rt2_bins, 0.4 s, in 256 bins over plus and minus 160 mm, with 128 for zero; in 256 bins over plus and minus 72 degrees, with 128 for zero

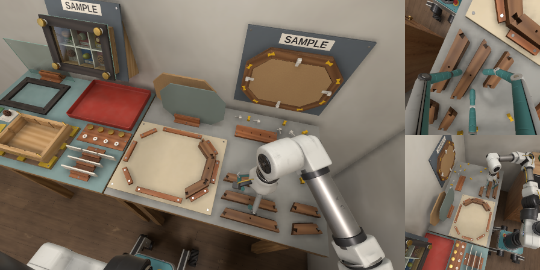R 423 -358 892, 0 -1 -100, 100 1 0, 59, tips 0 -36 199, 31 18 200, -31 18 200. Base. Camera 186 -238 1583, 53 13 -84, 25 -97 1

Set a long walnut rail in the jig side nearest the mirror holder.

0 128 128 115 128 128 128 170 128 128 128 128 128 128 128 128 128 128 128 128
